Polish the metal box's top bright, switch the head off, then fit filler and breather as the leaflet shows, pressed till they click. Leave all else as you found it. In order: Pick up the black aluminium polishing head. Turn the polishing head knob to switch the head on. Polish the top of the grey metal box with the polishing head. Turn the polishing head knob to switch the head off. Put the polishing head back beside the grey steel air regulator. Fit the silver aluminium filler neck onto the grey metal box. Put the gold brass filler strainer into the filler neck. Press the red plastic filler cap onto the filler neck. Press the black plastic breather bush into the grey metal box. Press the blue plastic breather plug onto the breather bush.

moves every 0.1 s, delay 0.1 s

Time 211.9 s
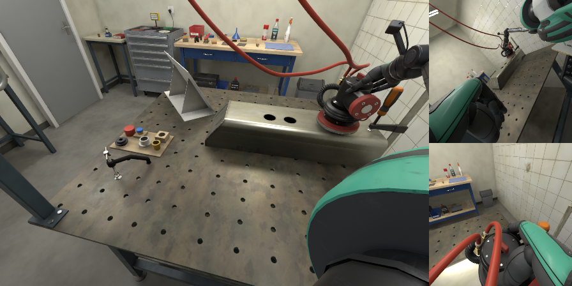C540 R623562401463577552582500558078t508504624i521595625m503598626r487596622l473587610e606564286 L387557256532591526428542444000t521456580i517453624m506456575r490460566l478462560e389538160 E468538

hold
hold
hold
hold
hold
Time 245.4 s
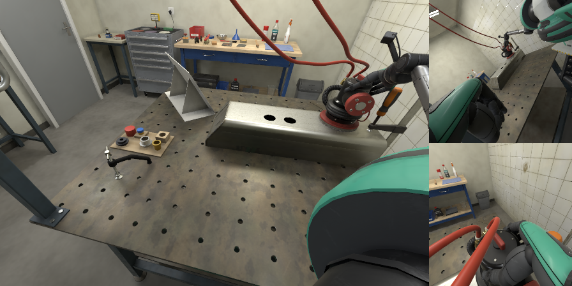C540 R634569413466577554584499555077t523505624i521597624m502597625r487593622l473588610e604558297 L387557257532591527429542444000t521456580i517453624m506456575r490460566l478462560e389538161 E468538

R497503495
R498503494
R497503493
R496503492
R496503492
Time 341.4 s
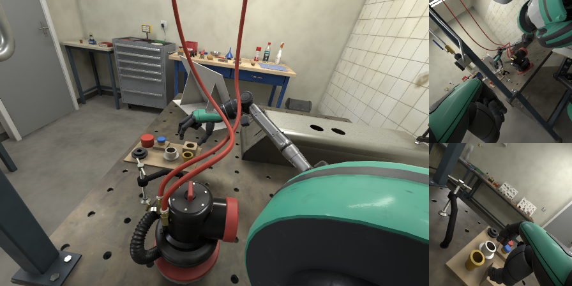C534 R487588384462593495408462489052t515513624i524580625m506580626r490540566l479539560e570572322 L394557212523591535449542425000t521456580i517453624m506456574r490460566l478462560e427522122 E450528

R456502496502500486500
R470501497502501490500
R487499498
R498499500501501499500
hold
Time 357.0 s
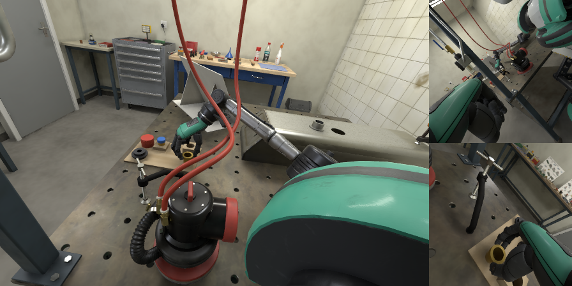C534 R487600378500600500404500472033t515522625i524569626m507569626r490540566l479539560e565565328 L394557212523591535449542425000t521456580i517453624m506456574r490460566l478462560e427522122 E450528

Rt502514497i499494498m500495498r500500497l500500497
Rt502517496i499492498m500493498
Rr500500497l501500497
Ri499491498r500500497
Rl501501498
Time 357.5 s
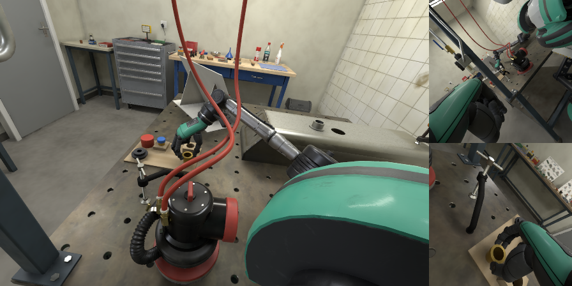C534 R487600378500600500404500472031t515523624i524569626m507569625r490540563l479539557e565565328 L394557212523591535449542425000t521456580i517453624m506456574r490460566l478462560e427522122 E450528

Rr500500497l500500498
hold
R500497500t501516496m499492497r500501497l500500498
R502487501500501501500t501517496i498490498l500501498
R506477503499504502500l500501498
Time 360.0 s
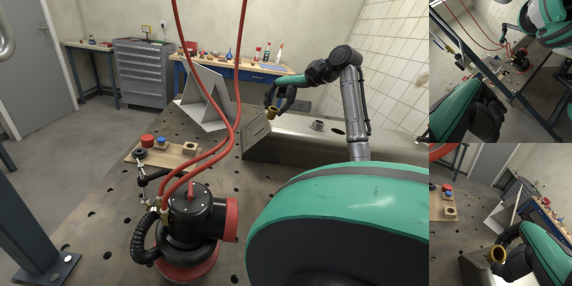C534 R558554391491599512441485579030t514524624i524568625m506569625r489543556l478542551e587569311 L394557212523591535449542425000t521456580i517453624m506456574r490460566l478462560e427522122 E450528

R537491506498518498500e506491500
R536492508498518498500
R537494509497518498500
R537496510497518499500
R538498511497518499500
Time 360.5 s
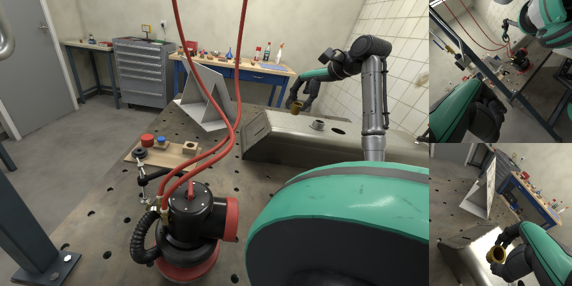C534 R576549394496599510466489594030t514524624i524568625m506569625r489543556l478542551e589565311 L394557212523591535449542425000t521456580i517453624m506456574r490460566l478462560e427522122 E450528

R540499513496518498500
R543501515496518498500
R544503516496517499500
R541505516496514499500
R535505514496510499500
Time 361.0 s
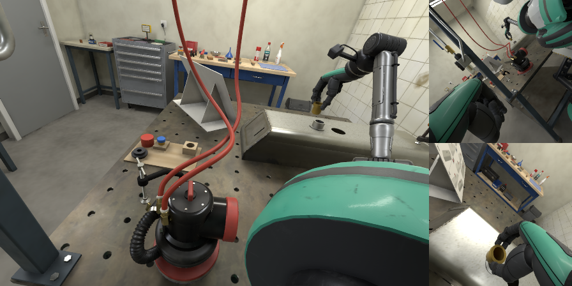C534 R600549402499600503500497600030t514524624i524568625m506569625r489543556l478542551e590557314 L394557212523591535449542425000t521456580i517453624m506456574r490460566l478462560e427522122 E450528

R521504509498506499500
hold
hold
R500500500500500499500
R500500500
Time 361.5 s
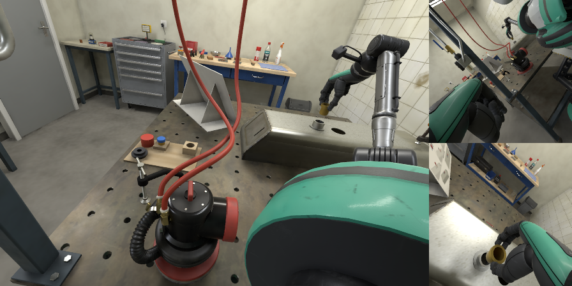C534 R608551405499600500508500600030t514524624i524568625m506569625r489543556l478542551e589552317 L394557212523591535449542425000t521456580i517453624m506456574r490460566l478462560e427522122 E450528

hold
hold
R502508501500500502500
R503516502500500504500
R502518501
R501513500
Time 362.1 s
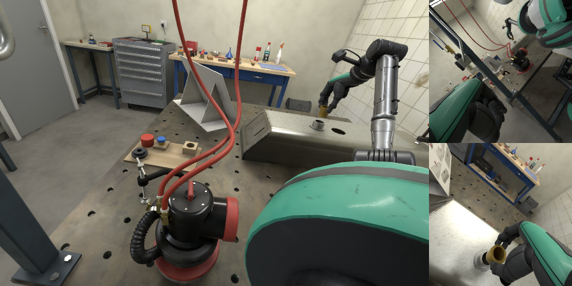C534 R608553405498600500508500600030t514524624i524568625m506569625r489543556l478542551e589554316 L394557212523591535449542425000t521456580i517453624m506456574r490460566l478462560e427522122 E450528

R500506500
R500502500
hold
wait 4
R501499500
hold
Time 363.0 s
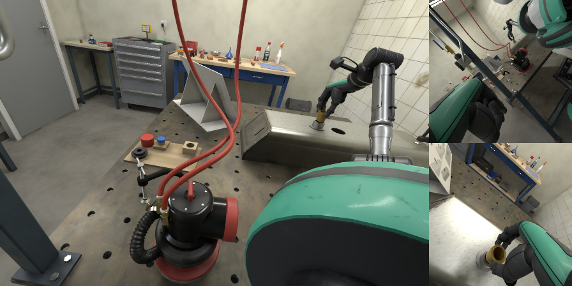C534 R609558405496600500508500600030t514524624i524568625m506569625r489543556l478542551e589556315 L394557212523591535449542425000t521456580i517453624m506456574r490460566l478462560e427522122 E450528

hold
hold
R500501500
R500504500
R500506499
R500507499
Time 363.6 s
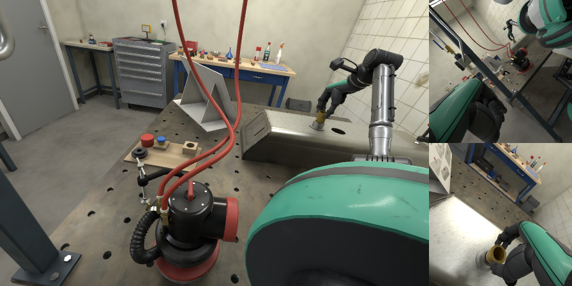C534 R609559405496600500508500600030t514524624i524568625m506569625r489543556l478542551e589556315 L394557212523591535449542425000t521456580i517453624m506456574r490460566l478462560e427522122 E450528

R500507500
R500507500t500517496i499489497m501493498
R500506500
R500506500
R500507500
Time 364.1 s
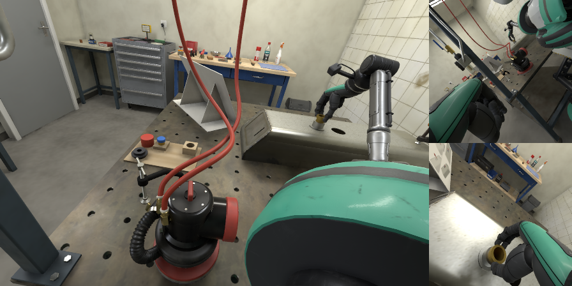C534 R609563405496600500508500600030t513523624i524568625m507569625r489543556l478542551e589559314 L394557212523591535449542425000t521456580i517453624m506456574r490460566l478462560e427522122 E450528

R500507500t503518496i498490498
R500507500
R500506500
R500507499
R500508499
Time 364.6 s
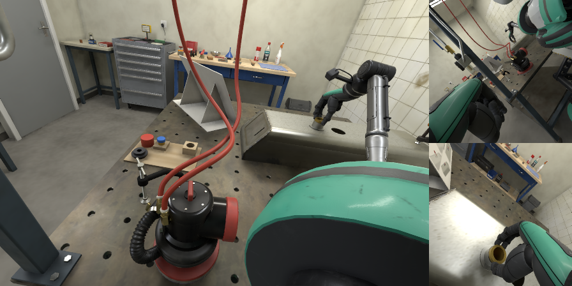C534 R609565405497600501508500600030t513523624i524568626m507569625r489543556l478542551e589561313 L394557212523591535449542425000t521456580i517453624m506456574r490460566l478462560e427522122 E450528

R500510500
R500511500498500501500t504518496i498490497
hold
R501511499
hold
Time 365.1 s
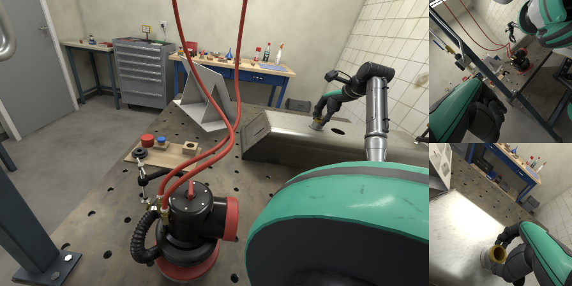C533 R609566406497600502508499600030t513524624i524568626m507569624r489543556l478542551e589562314 L394557212523591535449542425000t521456580i517453624m506456574r490460566l478462560e427522123 E450528

hold
R500500501t502509498i499495499m500496500
R501498500t500499500i500499500m500499500
R500498500i500501500m500501500
R500495499t499499500i500502500m500502499
R499485499500500498500t500499500i500502500m500502500
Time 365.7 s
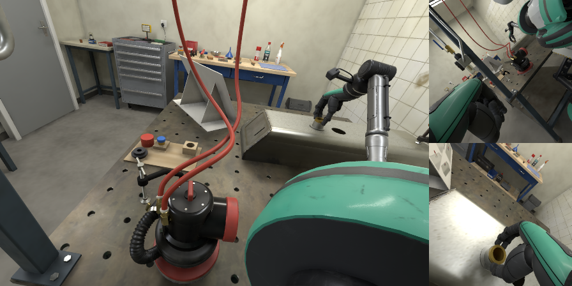C534 R609565405496600500508501600033t514521625i524569626m507569624r489543556l478542551e589560313 L394557212523591535449542425000t521456580i517453624m506456574r490460566l478462560e427522122 E450528

R496477499500499496500t500498500i500503500m500503500
R482474499500494497500t501493500i500509500m500509501r500498504l500499503
R466476498500489499500t501488500i500513500m500514501
R453484497501485500500t501491500m500510501r500498507l501498506
R447491497501482500500r500500504l501499503
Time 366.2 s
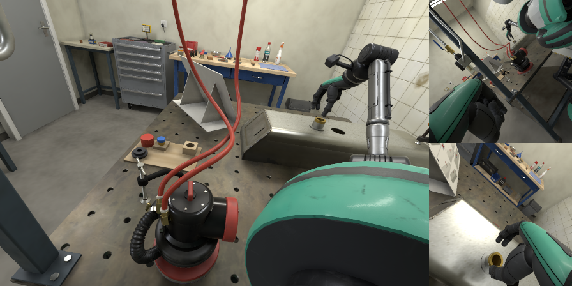C534 R601555405500600500499500600050t514514625i524579626m507580625r490541559l478541553e588556316 L394557212523591535449542425000t521456580i517453624m506456574r490460566l478462560e427522122 E450528

R445498497501481500500r500500504l500500503
R444501497502481501500l500500502
R444505498503481502500r500500502e500505498
R445507498503481503500r500500502l501500501
R446509498504481503500l501500501
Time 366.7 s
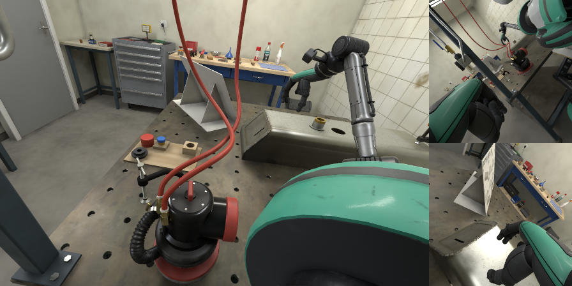C534 R573553404500600504467497594060t515509625i524584626m507584625r490541564l478540558e587559316 L394557212523591535449542425000t521456580i517453624m506456574r490460566l478462560e427522122 E450528

R446511499505482504500r500499501
R446513500505482504500l500499501
R446515500505482505500
R448517501506482507500
R449519502506483507500
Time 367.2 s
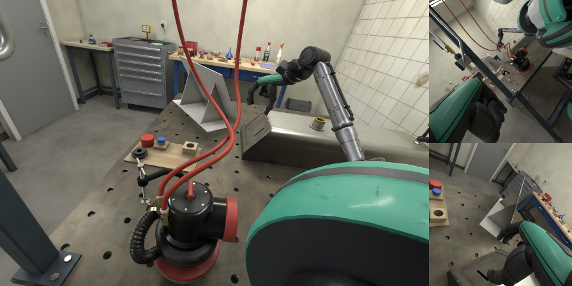C534 R544559404493599510438487577060t515509625i524584626m507584625r490540566l478539560e586562316 L394557212523591535449542425000t521456580i517453624m506456574r490460566l478462560e427522122 E450528

R449521503506484508500
R450522504506484508500
R450523504505485508500e494500505
R450522505505486507500
R449522506503488506500
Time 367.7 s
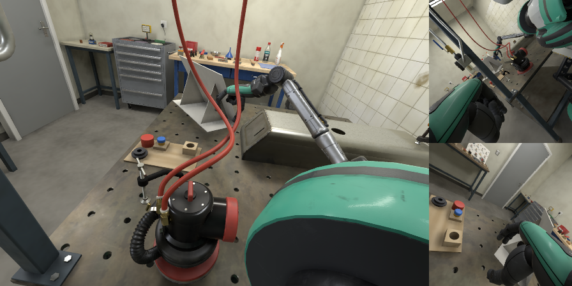C534 R516570406477596516421472554060t515509625i524584626m507584625r490540566l478539560e582563319 L394557212523591535449542425000t521456580i517453624m506456574r490460566l478462560e427522122 E450528

R449520506502490505500
R451517505501493502500
R454515505500496499500e473499517
R452513503499500497500
R446512499498504496500
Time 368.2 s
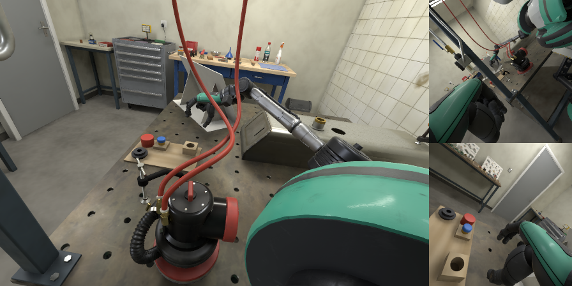C534 R490580408471595513414468540060t515509625i524584626m507584625r490540566l478539560e573558327 L394557212523591535449542425000t521456580i517453624m506456574r490460566l478462560e427522122 E450528

R443510495497510494500
R444510492497514494500
R445509490497516495500
R448509488497518495500
R452508488498518495500
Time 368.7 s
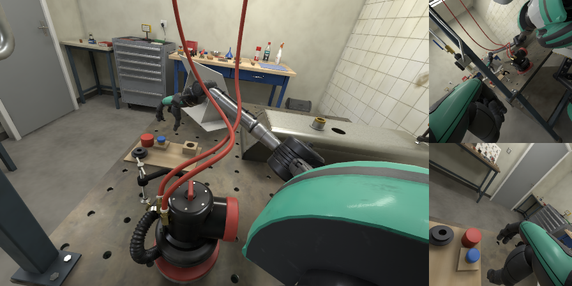C534 R462586405483598510419480556060t515509625i524584626m507584625r490540566l478539560e552564333 L394557212523591535449542425000t521456580i517453624m506456574r490460566l478462560e427522122 E450528

R458507489498517496500
R471504493499512498500
R487501496
hold
hold
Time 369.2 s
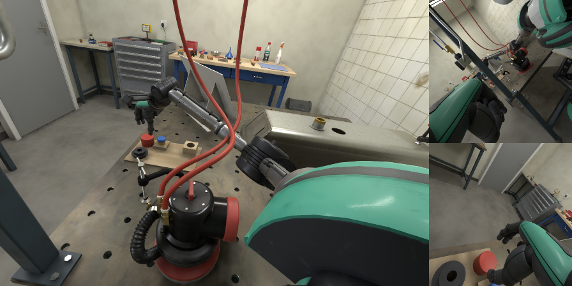C534 R445589401491599510434487574060t515509625i524584626m507584625r490540566l478539560e536566334 L394557212523591535449542425000t521456580i517453624m506456574r490460566l478462560e427522122 E450528

R501510502495500497500
R501519502491500493500
R501522501492500493500
R501520500496500496500
R501517500
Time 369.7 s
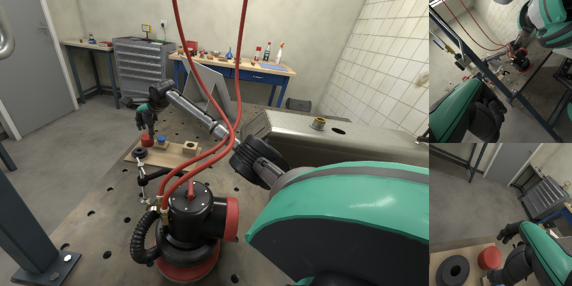C534 R446595401498600501433498575060t515509625i524584626m507584625r490540566l478539560e531565334 L394557212523591535449542425000t521456580i517453624m506456574r490460566l478462560e427522122 E450528

R501514500
R500508500
hold
hold
hold
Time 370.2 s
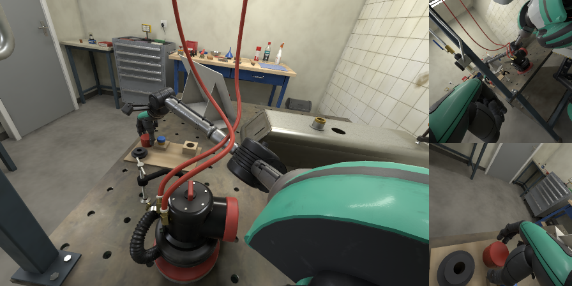C534 R446601401499600500433499575060t515509625i524584626m507584625r490540566l478539560e530567333 L394557212523591535449542425000t521456580i517453624m506456574r490460566l478462560e427522122 E450528

Rt500502500i500498500m500497500
Rt500505500i500496500m500495500
Rm500495500
Rt500504500i500495500m500495500
Rt500504500i500495500m500495500
Rt500504500i500494500m500495500
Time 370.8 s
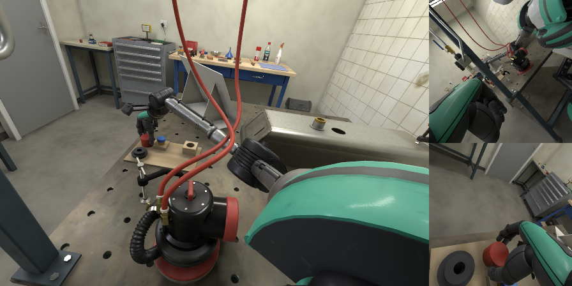C534 R446601401499600500433499575050t515514625i524580626m507579625r490540566l478539560e530567333 L394557212523591535449542425000t521456580i517453624m506456574r490460566l478462560e427522122 E450528

Rt500504500i500494500m500495500
Rt500499500i500494500m500499500
Rt501504499i499497499m500498499
Rt501514498i499495499m500495498r500501498l501501498
Rt502523496i499492498m499491497r500500497
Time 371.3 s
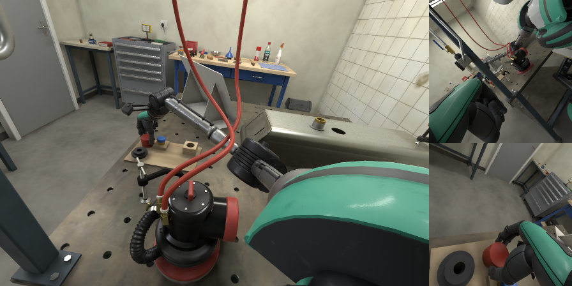C534 R446601401499600500433499575043t515515624i524573626m507574625r490540566l478539560e530567333 L394557212523591535449542425000t521456580i517453624m506456574r490460566l478462560e427522122 E450528

Rt502523495i499490498m499490497l501501497
Rt502523495i499488497m500489497r500500497
Rr500500497l500500498
Rt501522495r500500497l500500498
Ri498488498r500500497l500500498
hold
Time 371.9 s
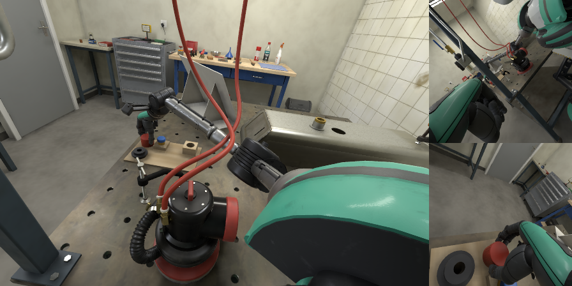C534 R446601401499600500433499575041t515518624i524573625m507574625r490540561l479540555e530567333 L394557212523591535449542425000t521456580i517453624m506456574r490460566l478462560e427522122 E450528

R500498500t502524494i498487497m499488496r500501497l500501498
R500488501502500502500t502526494i498486497m499487496l500501498
R499478501505499504500r500501498l500501498
R500477502509498507500r500501498
R500482503512498510500
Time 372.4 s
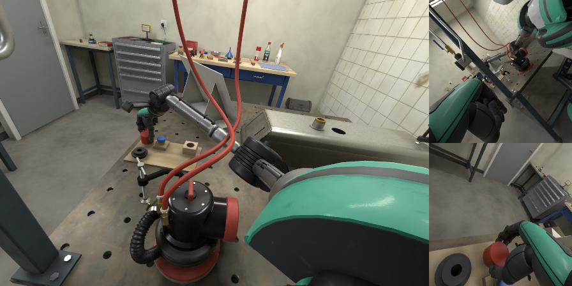C534 R446597401496600504433495574041t515518624i524573625m506573625r490541557l478541552e532566334 L394557212523591535449542425000t521456580i517453624m506456574r490460566l478462560e427522122 E450528

R502487504513498512500
R505490504513498513500t502527493r500502499l500501499
R508491505513499513500
R512492505513500513500
R519493506513502513500
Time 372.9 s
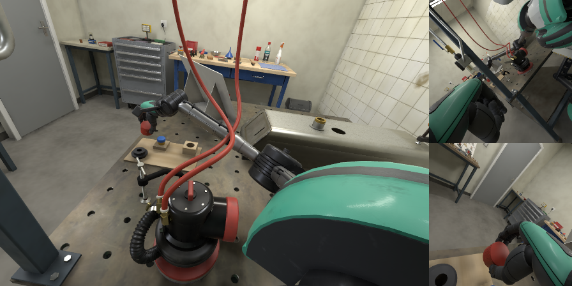C534 R447589404476593526435464567040t514518624i524573625m506573625r490543555l478542551e545570332 L394557212523591535449542425000t521456580i517453624m506456574r490460566l478462560e427522122 E450528

R526494506512503512500
R536494506511506510500
R545494506510508508500
R549494506508509506500
R550494505505510504500
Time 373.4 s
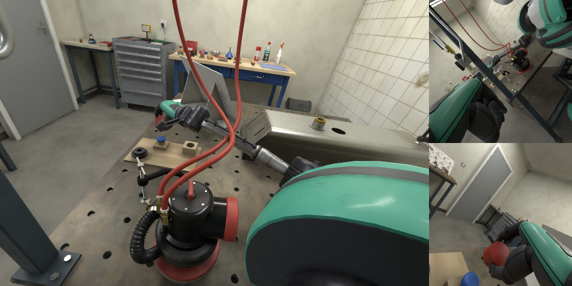C534 R462585408462579548450439561040t514518624i524573625m506573625r490543555l478542551e564573325 L394557212523591535449542425000t521456580i517453624m506456574r490460566l478462560e427522122 E450528

R551494505502510502500
R551494504501510500500
R551494503500511499500
R552493503498511499500e525497480
R552492502497510499500e523496480
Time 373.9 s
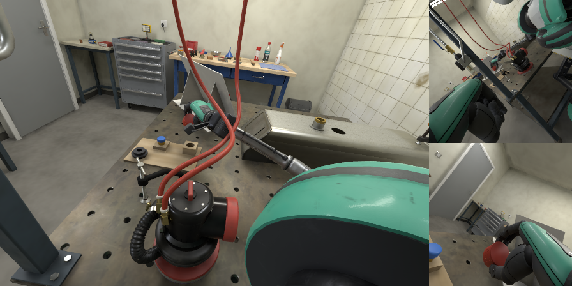C534 R486582410467575557462434564040t514518624i524573625m506573625r490543555l478542551e580573315 L394557212523591535449542425000t521456580i517453624m506456574r490460566l478462560e427522122 E450528

R551490500497509498500e520498480
R551489498496508498500e519499479
R551488497495507498500e518497480
R551485496494506498500e518494480
R550483494494505497500
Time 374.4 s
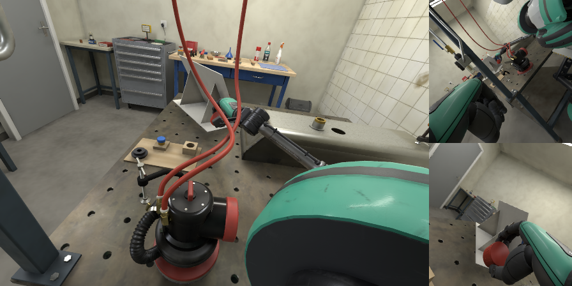C534 R515576410478578558472438573040t514518624i524573625m506573625r490543555l478542551e591571304 L394557212523591535449542425000t521456580i517453624m506456574r490460566l478462560e427522122 E450528

R549481493493505497500
R548480492492504497500
R548479491490503497500
R548479491490503497500
R548479492489504497500
